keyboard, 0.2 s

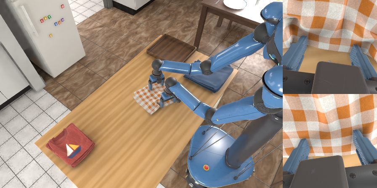R 83 1199 967, 0 100 0, -90 0 -44, 88. L 157 1199 811, 0 100 1, 90 0 44, 87. Base. Camera 1213, -2 80 60, 100 2 0

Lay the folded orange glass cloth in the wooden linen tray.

R> x4 L> r1 x4
